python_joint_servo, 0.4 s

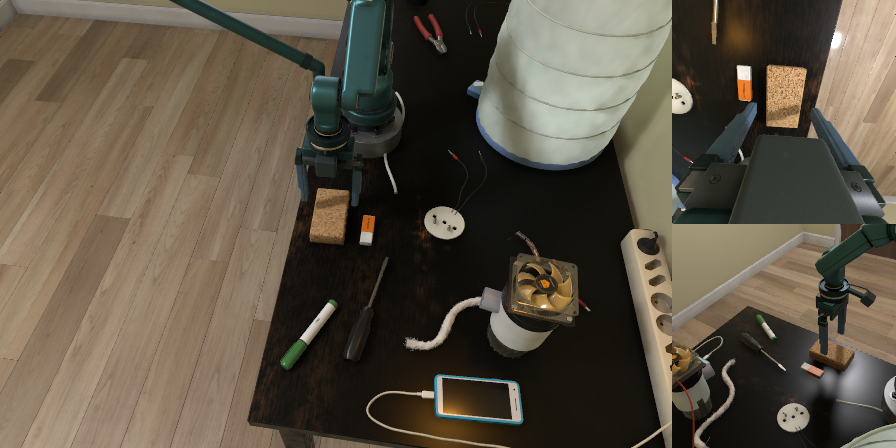R joints 1 16 117 0 47 -1, 241 -43 820, 0 0 -100, 2 -100 0, 80. Camera 796 54 1519, -58 -9 -81, -15 99 -1
arm.servo_j([0.009, 0.275, 2.046, -0.003, 0.823, -0.025])
arm.gripper.move(0.080)

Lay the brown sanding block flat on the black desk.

arm.servo_j([0.010, 0.311, 2.061, -0.002, 0.768, -0.032])
